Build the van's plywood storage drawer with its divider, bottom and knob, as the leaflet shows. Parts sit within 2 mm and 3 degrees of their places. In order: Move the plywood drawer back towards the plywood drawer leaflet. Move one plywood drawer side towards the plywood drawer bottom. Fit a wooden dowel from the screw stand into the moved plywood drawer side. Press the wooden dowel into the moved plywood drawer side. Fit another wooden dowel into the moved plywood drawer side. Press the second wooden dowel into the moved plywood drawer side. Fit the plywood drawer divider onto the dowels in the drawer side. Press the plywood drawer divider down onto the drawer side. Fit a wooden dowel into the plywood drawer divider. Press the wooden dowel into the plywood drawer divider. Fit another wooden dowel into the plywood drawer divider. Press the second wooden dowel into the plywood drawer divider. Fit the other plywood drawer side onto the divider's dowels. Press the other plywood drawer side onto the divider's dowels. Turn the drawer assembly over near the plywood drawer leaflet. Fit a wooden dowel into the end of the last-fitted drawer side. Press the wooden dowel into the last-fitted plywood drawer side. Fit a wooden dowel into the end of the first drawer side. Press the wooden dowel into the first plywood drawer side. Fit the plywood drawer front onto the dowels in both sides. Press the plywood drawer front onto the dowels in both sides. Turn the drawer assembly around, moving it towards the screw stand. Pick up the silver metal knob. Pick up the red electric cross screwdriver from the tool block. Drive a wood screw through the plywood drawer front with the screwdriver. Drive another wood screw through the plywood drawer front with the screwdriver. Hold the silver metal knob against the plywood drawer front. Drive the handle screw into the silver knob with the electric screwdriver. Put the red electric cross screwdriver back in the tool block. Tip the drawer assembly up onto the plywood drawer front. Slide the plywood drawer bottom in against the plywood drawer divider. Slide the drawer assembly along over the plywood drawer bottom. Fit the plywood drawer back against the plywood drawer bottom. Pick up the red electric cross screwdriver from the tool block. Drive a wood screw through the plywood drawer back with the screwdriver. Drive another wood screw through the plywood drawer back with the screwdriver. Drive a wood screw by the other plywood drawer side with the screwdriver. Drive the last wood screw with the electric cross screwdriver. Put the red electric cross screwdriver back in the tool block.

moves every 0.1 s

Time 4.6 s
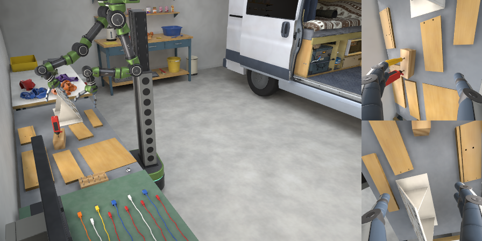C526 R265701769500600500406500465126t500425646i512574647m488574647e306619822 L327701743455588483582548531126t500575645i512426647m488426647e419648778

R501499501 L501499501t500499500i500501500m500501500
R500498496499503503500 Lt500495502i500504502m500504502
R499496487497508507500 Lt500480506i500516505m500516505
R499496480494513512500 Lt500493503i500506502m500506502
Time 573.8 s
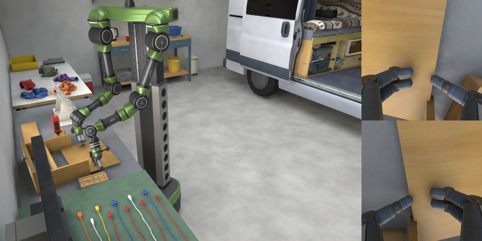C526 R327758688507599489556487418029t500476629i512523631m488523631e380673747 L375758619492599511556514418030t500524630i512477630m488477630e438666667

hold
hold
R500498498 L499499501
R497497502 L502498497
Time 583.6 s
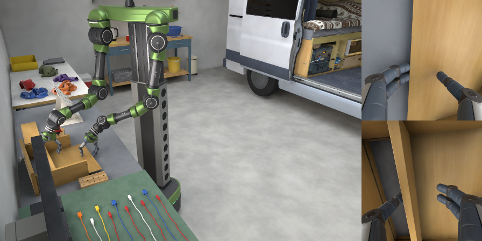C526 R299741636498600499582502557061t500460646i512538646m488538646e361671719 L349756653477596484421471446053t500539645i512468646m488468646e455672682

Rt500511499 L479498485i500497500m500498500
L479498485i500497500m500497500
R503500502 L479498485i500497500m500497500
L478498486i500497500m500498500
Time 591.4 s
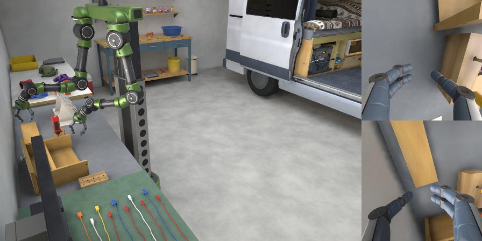C526 R230718708498600500595502531035t500473646i512526646m488526646e313671769 L316745711473596491408472471036t500527646i512474647m488474646e427672701

L503490510506495501500
L504480521513488503500
L503467534523480505500
L502460540530473506500
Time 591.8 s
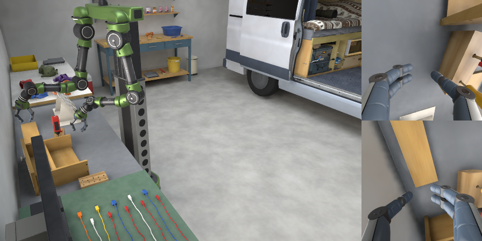C526 R230718708498600500595502531035t500473646i512526646m488526646e313671769 L317739717471596501414474457036t500527646i512474647m488474646e428671700

L496456538535468508500
L491457531536466508500
L485459521536465509500
L481461513536464510500
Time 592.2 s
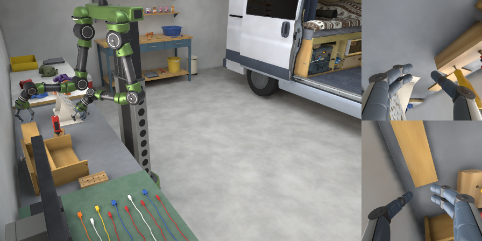C526 R230718708498600500595502531035t500473646i512526646m488526646e313671769 L313724729456586526441494419036t500527646i512474647m488474646e429671698

L478461505536463511500
L476461497535463511500
L476461489535463512500
L477463481534463513500
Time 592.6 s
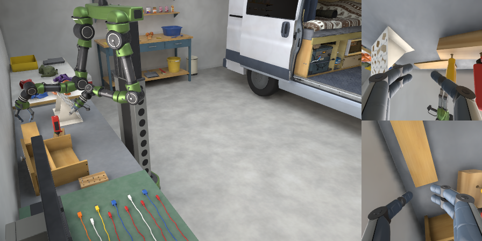C526 R230718708498600500595502531035t500473646i512526646m488526646e313671769 L304710729432565533480528406036t500527646i512474647m488474646e428671699

L478464473533462513500
L480466466533462513500
L482468460532462513500
L486471454532461514500
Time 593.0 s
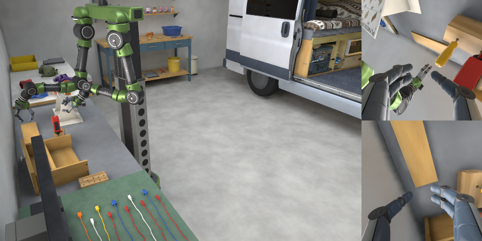C526 R230718708498600500595502531035t500473646i512526646m488526646e313671769 L296697718411541518514563424036t500527646i512474647m488474646e427672701

L490473449531461514500
R502499499 L494477444531460514500
R508497493499499500500 L498481441531460514500
R516495484499498500500 L502484438530460515500
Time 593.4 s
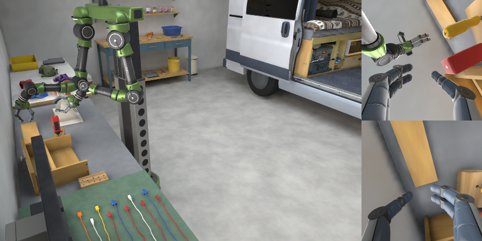C526 R231718707498600500595502531035t500473646i512526646m488526646e314671769 L293689698404524485528589464036t500527646i512474647m488474646e427672704

R527494471498496499500 L507488436530460515500
R537494461497495499500 L512492435529460515500
R545497452496494498500 L516497435529460515500
R549500448496494498500 L520501436529459515500
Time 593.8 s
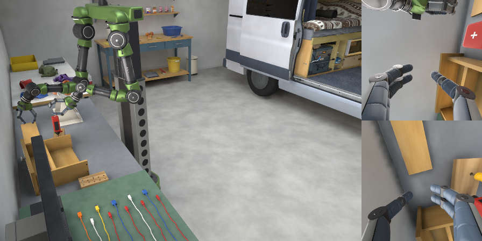C526 R242716695499600497593502536035t500473646i512526646m488526646e316671767 L296685674417520448517598511036t500527646i512474647m488474646e425672707

R551504445496493498500 L523506438529459515500
R551507445496493498500 L526509440529459515500
R551510445495493497500 L528513443529459515500
R551512446495493497500 L530516447529459515500
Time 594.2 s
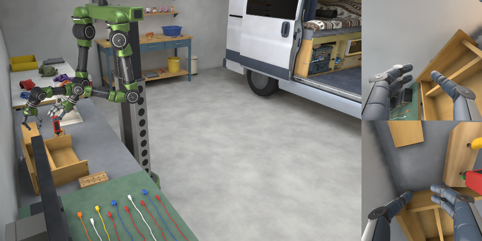C526 R258718678502600493590502543035t500473646i512526646m488526646e318670762 L304688654442529424489590543036t500527646i512474647m488474646e420673709

R551515446495493498500 L530518451528459515500
R550518447495493498500 L530521454528459515500
R546519450495494498500 L529523458528460515500
R541520457496495498500 L528525461529460515500
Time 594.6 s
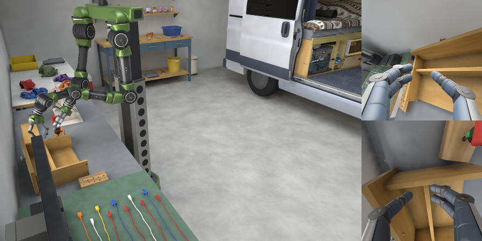C526 R277725656506599487586502551035t500473646i512526646m488526646e320668753 L317697634479553418444563555036t500527646i512474647m488474646e414673709

R532518467497496498500 L525526465529460515500
R523514477498497499500 L523527468529459515500
R513508487 L518527471528459515500
R506503495499499500500 L515527472528460516500
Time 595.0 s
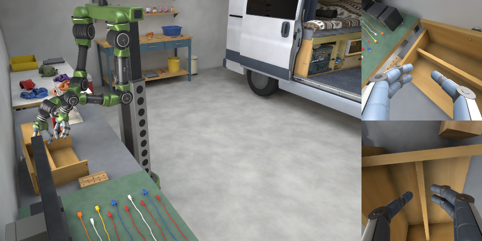C526 R287730646507599485584502554035t500473646i512526646m488526646e321665747 L326707622504578438412532535036t500527646i512474647m488474646e406674704

L510527473529460516500
L505526473529460516500
L499525471529461516500
L494526468529461516500
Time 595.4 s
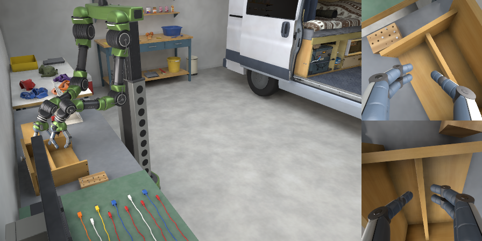C526 R287730646507599485584502554035t500473646i512526646m488526646e321665747 L328717613509596473400508495036t500527646i512474647m488474646e398672693

L487528462529462516500
L482530459527465516500
L483525463521472513500
L487519472515480509500
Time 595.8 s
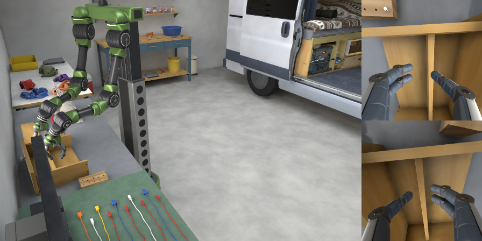C526 R287730645508599485584502554035t500473646i512526646m488526646e321665747 L322728600495600507411498454036t500527646i512474647m488474646e389667676

L492510485508489505500
L496504494
L498501500
hold
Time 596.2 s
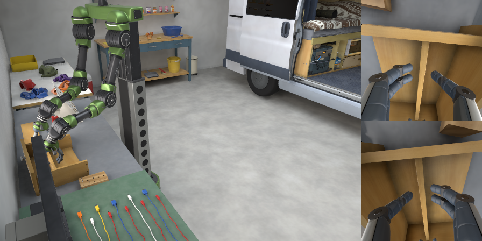C526 R287730645507599485584502554035t500473646i512526646m488526646e321665747 L320731595489598514416499446036t500527646i512474647m488474646e387664670

hold
hold
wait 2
R500499502 L500498502
R499499502
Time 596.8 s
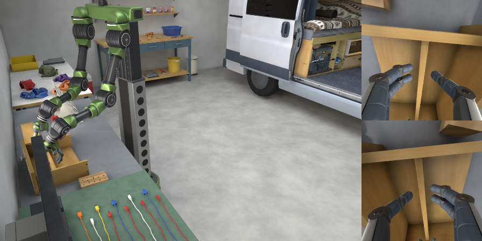C526 R287730646508599485584502554035t500473646i512526646m488526646e321665747 L320731595489598514416498446036t500527646i512474647m488474646e386664670

hold
hold
hold
R501510500 L498509504
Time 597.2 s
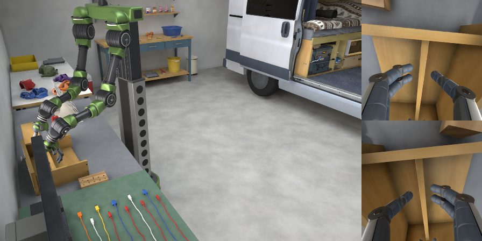C526 R287731646508599485584502554035t500473646i512526646m488526646e321665747 L320731596489598514416498446036t500527646i512474647m488474646e386664670

R501520500 L496518506500499501500
R502526499 L495524506
R502525498 L496524505
R502523498 L497523504
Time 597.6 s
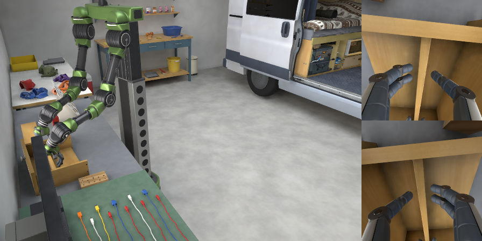C526 R287739645508599485584502554035t500473646i512526646m488526646e320664745 L318739597488598514416498445036t500527646i512474647m488474646e385663670

R502521498 L497521505
R501513499 L498514504
R501506500
hold
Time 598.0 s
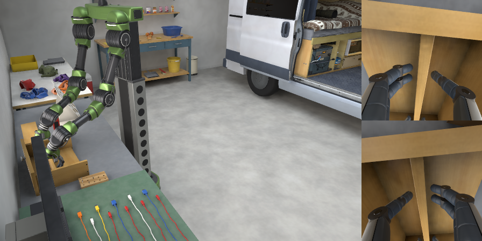C526 R288744644508599485584502554035t500473646i512526646m488526646e320663742 L318744598488598514417498445036t500527646i512474647m488474646e384663669

hold
hold
Rt500505500i500495500m500495500 Lt500494500i500505500m500505500
hold
Rt500505500 Lt500494500i500505500
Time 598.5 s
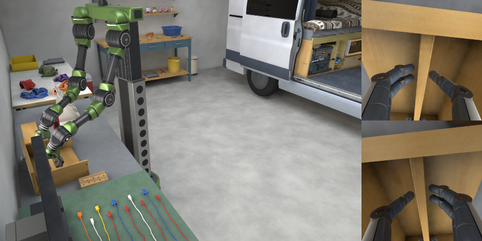C526 R288744644508599485584502554028t500477646i512522646m488522646e320663742 L318744598488598514417498445027t500522646i512478647m488478646e384663669

Rt500505500i500495500m500495500 Lt500494500i500505500m500505500
Rt500505500i500495500m500495500 Lt500494500i500505500m500505500
Rt500505500i500495500m500495500 Lt500494500i500505500m500505500
Rt500505500i500495500m500495500 Lt500494500i500505500m500505500
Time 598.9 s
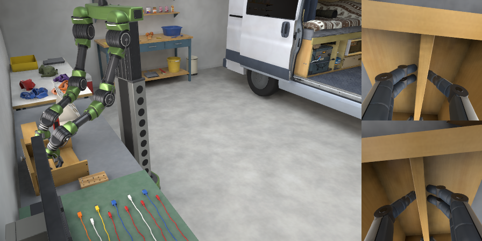C526 R288744644508599485584502554017t500483646i512517646m488517646e320663742 L318744598488598514417498445015t500516646i512483647m488483646e384663669

Rt500505500i500495500m500495500 Lt500494500i500505500m500505500
Rt500505500i500495500m500495500 Lt500499500i500505500m500505500
Rt500501500i500499500m500499500 Lt500491496i500506498m500506498
Rt500517491i500487494m500487494 Lt500474485i500519491m500519491
Rt500532479i500475487m500475487 Lt500461472i500530483m500530483
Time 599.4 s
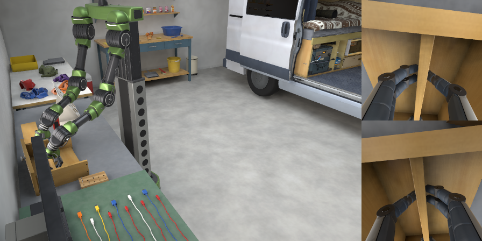C526 R288744644508599485584502554011t500486646i512514647m488514647e320663742 L318744598488598514417498445010t500513645i512486646m488486646e384663669

Rt500541468i500466480m500466480 Lt500459467i500533480m500533480
Rt500539470 Lt500460469
R507498505499501500500t500538471 L506498504500501500500
R519498511499502500500 L516498507500503500500t500461470
